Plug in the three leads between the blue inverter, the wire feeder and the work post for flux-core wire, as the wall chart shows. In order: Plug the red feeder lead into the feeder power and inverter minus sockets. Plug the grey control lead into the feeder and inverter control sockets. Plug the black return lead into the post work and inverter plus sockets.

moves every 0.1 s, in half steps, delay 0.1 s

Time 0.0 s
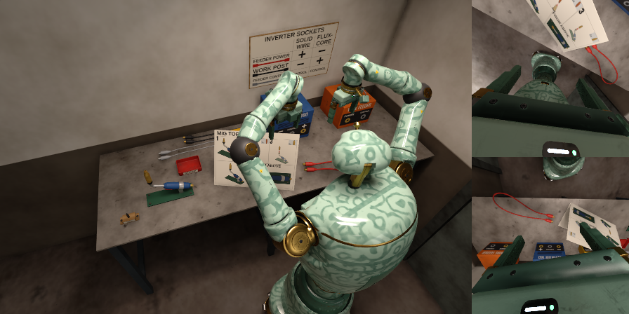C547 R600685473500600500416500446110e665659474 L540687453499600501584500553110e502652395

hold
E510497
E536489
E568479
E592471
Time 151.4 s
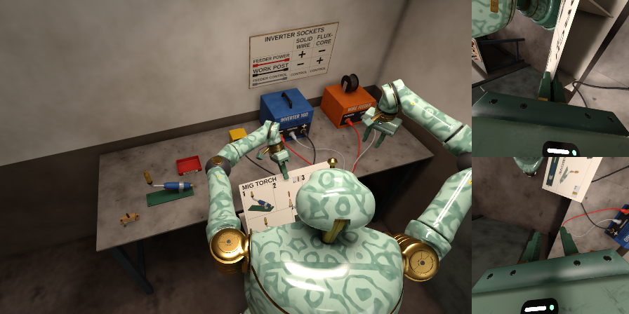C547 R619686436499600500424499565037e659646379 L546735436532582453474556579003e478688410

B516506500
B518507501
B520507501
B522507500
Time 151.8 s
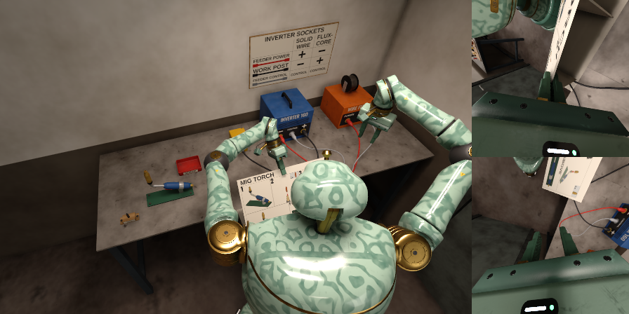C547 R616686444500600500424499565037e657646387 L543735443532582453474556579003e475688418

B523508500
B524509500
B524508500
B524508501
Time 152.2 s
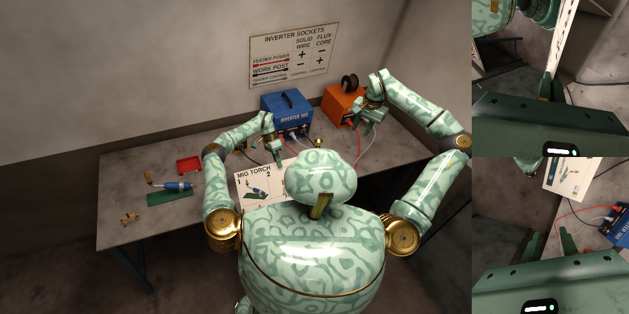C547 R613686454500600500424499565037e653646398 L540735453532582453474556579003e472688428

B524508501
B522508500
B519507500
B517506500
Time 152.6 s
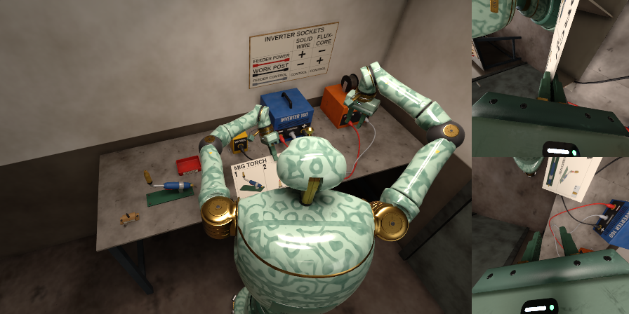C547 R609686465500600500424499565037e650646407 L536736463532582453474556579003e468688438

B515505500
B512504500
B509503501
B506502501
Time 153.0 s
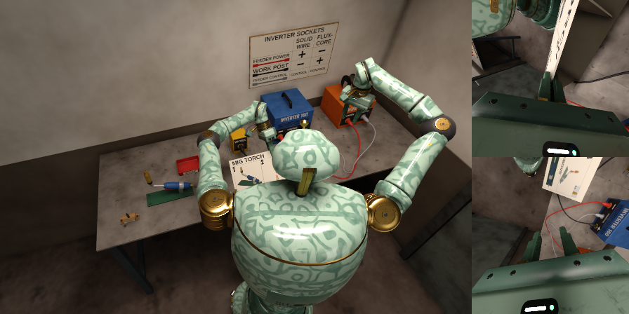C547 R607686470500600500424499565037e648646413 L534736469532582452474556579003e466688443

hold
B502502500
B505504500
B509507499
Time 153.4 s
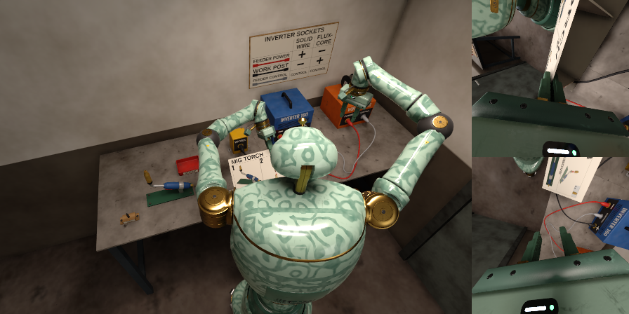C547 R606686471499600501424499565037e647646415 L533735470532582453473556579003e465688445

B513509500
B516512500
B518514500
B520515500
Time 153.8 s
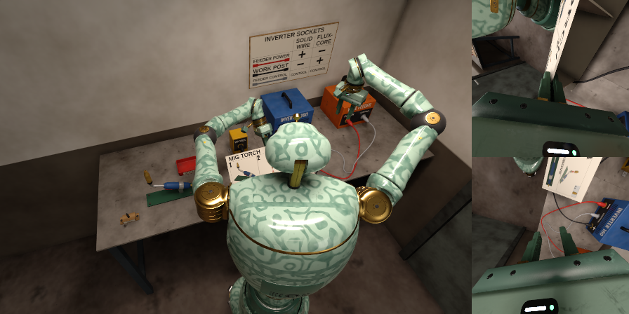C547 R602686478499600500424499565037e642646421 L529736477532582453474556579003e461688451

B522516500
B523517499
B524518499
B524517500
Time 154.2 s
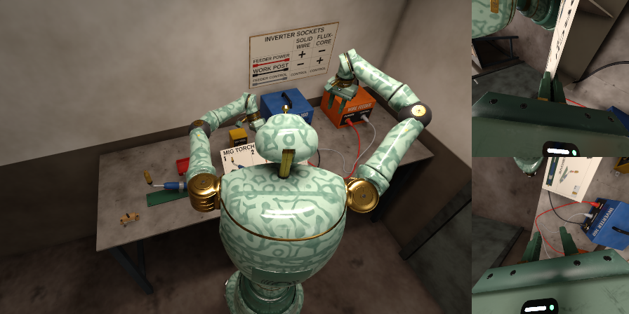C547 R595686488499600500424499565037e635646431 L522736486532582452474556579003e454688461

B523517500
B521516500
B519514500
B516512500
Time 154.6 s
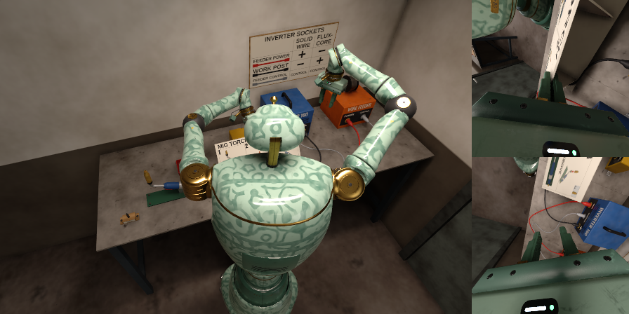C547 R588686498500600500424499565037e629646441 L515736496532582452474556579003e447688471

B513510500
B510507500
B506504500
hold
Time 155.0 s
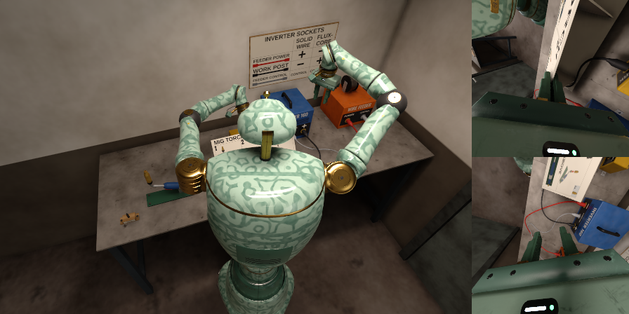C547 R584686503500600500424500565037e625646445 L511736502532582452474556579003e444688475

L502496498
hold
hold
hold
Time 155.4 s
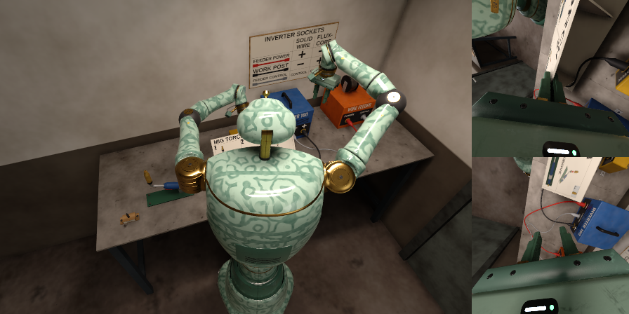C547 R584686503500600500424499565037e625646445 L511735502532582452474556579003e444688475

hold
hold
L502498498502504500500
L502498500502508500500
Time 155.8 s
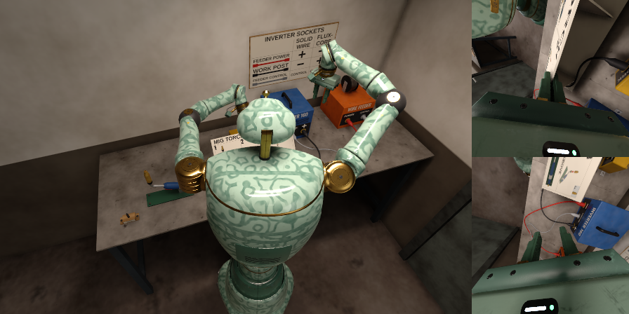C547 R584686503500600500424499565037e625646445 L511735502532582452474556579003e444688475

L504498500502512500500
L506500500504514500500
L506500500504516500500
L504498500504516500500
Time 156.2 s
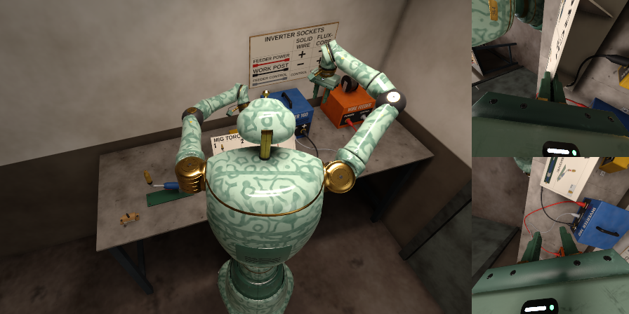C547 R584686503500600500424499565037e625646445 L512736502526583451483554582003e449686476

L504500502504516500500
L506500502504516500500
L506500500504516500500
L506498500504516500500
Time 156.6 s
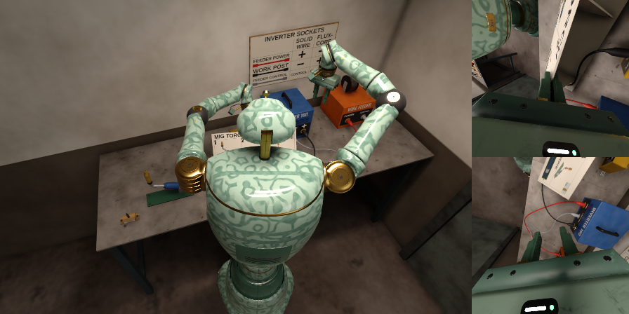C547 R584686503500600500424499565037e625646445 L514736502519585450494552585003e454685476

L506498500504516500500
L506500500504516500500
L504502500502514500500
L502502500500510500500
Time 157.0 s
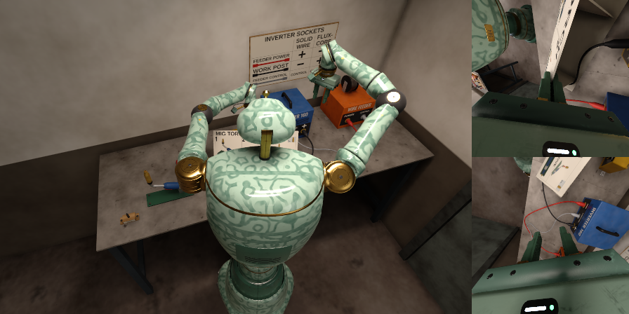C547 R584686503500600500424499565037e625646445 L515737502513586451505549587003e459683476

L500502498500506500500
L500502498502504500519
L500502498
L500500500500500500500
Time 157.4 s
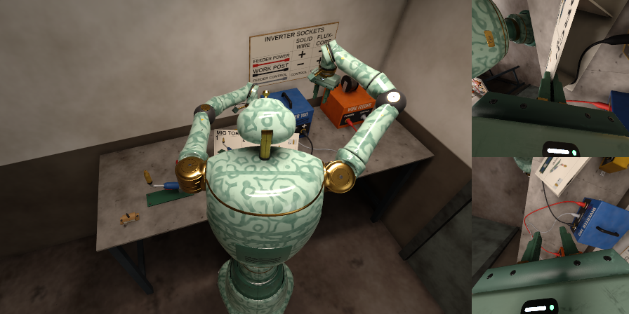C547 R584686503500600500424499565037e625646445 L515738502511586451509549587021e460683476

hold
L500500498
hold
hold
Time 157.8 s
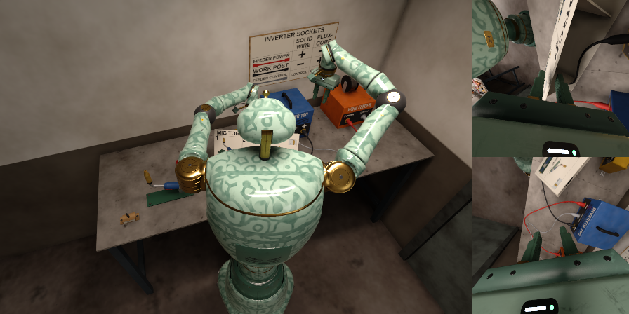C547 R584686503500600500424499565037e625646445 L515738502511586450508549587022e460683476

hold
L498482506500500500528
L496464512
L496444520
L492432522
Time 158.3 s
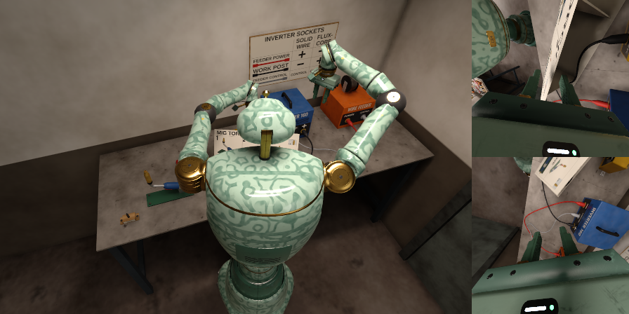C547 R584686503500600500424499565037e625646445 L515733504511586450508549587050e463679476

L484424504506496500500
L474424482512492500500
L463424459516490500500
L459426443518488502500
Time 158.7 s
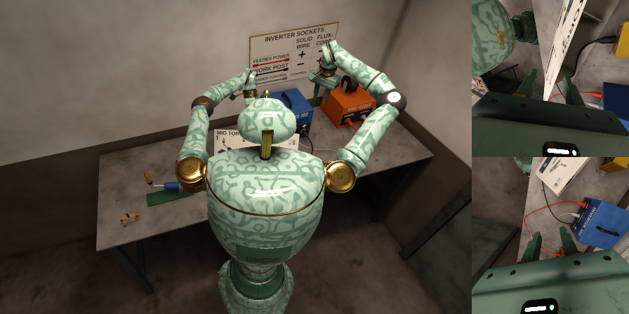C547 R584686503499600500424499565037e625646445 L511717504513589456505544590050e450669475

L463438445516488502500
L473454458512492500500
L488476478506496500500
L496492492
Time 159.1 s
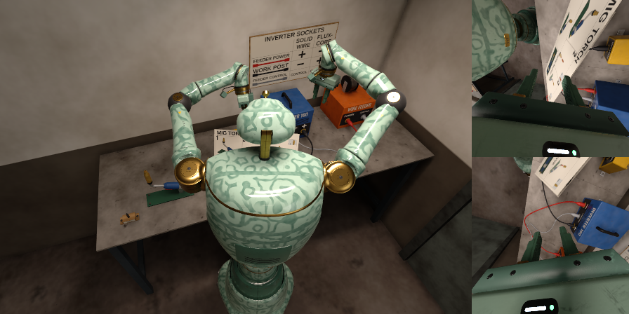C547 R584686503499600500424499565037e625646445 L504705493515593468498533594050e436664471

hold
hold
hold
hold
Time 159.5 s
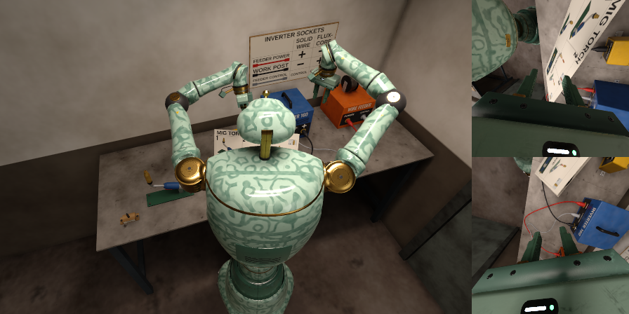C547 R584686503499600500424499565037e625646445 L504705493515593468498533594050e436664471

hold
hold
hold
hold
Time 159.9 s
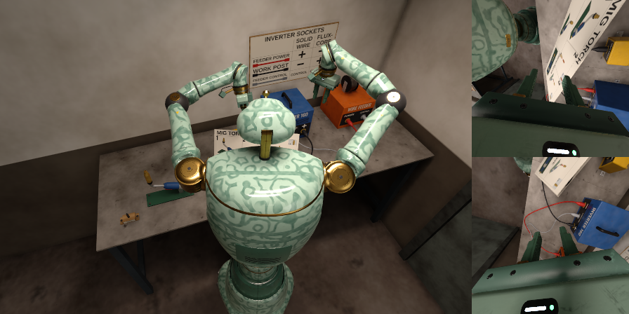C547 R584686503500600500424499565037e625646445 L504705493515593468498533594050e436664471

hold
hold
hold
hold
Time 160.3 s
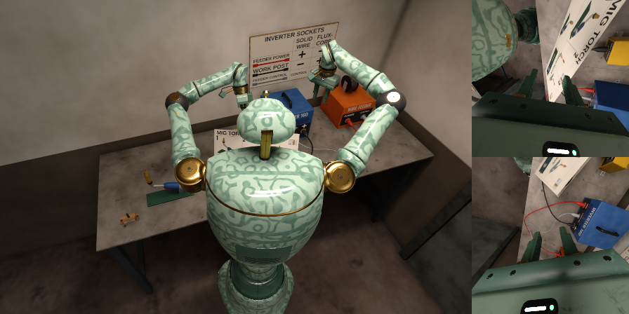C547 R584686503500600500424499565037e625646445 L504705493515593468498533594050e436664471

done
